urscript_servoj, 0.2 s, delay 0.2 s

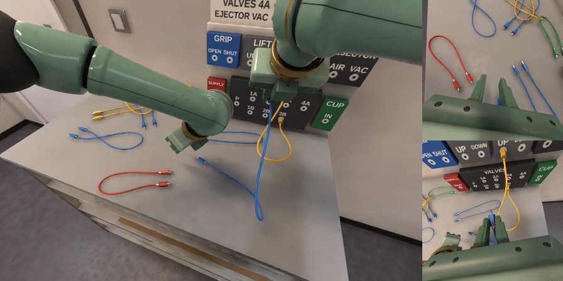R joints 115 34 -81 119 117 -127 136, 519 -132 1080, 57 -10 -82, -18 -98 0, 13. L joints 120 6 -120 98 115 -106 173, 534 92 914, 38 45 -81, 76 -65 -1, 28. Torso joints 251. Base. Head 0 46. Camera 185 0 1286, 69 0 -72, 0 -100 0
servoj([2.0075, 0.5929, -1.4118, 2.0736, 2.0484, -2.2130, 2.3749]) # right
rq_move(224) # right
servoj([2.0957, 0.1073, -2.0915, 1.7066, 2.0006, -1.8483, 3.0121]) # left
rq_move(189) # left
set_torso([0.251])
set_base([0.000, 0.000, 0.0000])
set_head([-0.0004, 0.8027])

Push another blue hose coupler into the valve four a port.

servoj([2.0044, 0.5938, -1.4110, 2.0751, 2.0457, -2.2116, 2.3742]) # right
rq_move(255) # right
servoj([2.0669, -0.1540, -2.1946, 1.4428, 2.0996, -1.7306, 3.0096]) # left
set_torso([0.252])
set_head([-0.0005, 0.8010])
